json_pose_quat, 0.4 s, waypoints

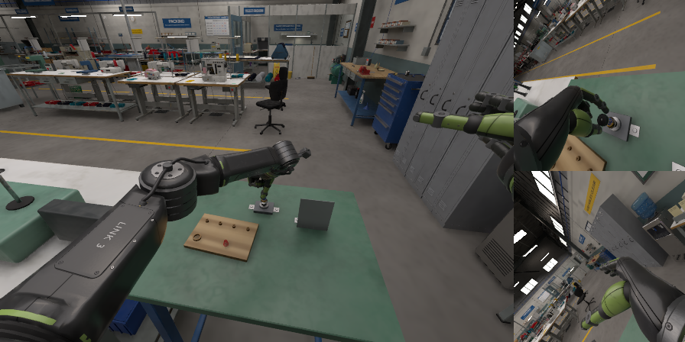R 478 -187 448, 84 55 2, 54 -83 11, 96, tips 15 -12 123, 21 106 124, 4 106 125, -13 107 122, -28 104 102. L 671 137 80, -2 1 -100, -68 -73 0, 5, tips -1 -33 125, 30 -60 126, 7 -45 69, -10 -41 62, -21 -40 56. Base. Camera 111 21 538, 81 21 -54, 25 -97 0
{"right": {"position": [0.478, -0.187, 0.448], "rotation": [0.165, -0.659, -0.236, -0.695], "gripper": 0.096, "thumb": [0.015, -0.012, 0.123], "index": [0.021, 0.106, 0.124], "middle": [0.004, 0.106, 0.125], "ring": [-0.013, 0.107, 0.122], "little": [-0.028, 0.104, 0.102]}, "left": {"position": [0.671, 0.137, 0.080], "rotation": [0.003, -0.930, 0.367, 0.010], "gripper": 0.005, "thumb": [-0.001, -0.033, 0.125], "index": [0.030, -0.060, 0.126], "middle": [0.007, -0.045, 0.069], "ring": [-0.010, -0.041, 0.062], "little": [-0.021, -0.040, 0.056]}, "base": [0.000, 0.000, 0.000]}

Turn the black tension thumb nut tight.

{"right": {"rotation": [0.165, -0.659, -0.237, -0.695]}, "left": {"gripper": 0.016, "thumb": [0.015, -0.025, 0.124], "index": [0.015, -0.067, 0.126], "middle": [0.007, -0.045, 0.068]}}
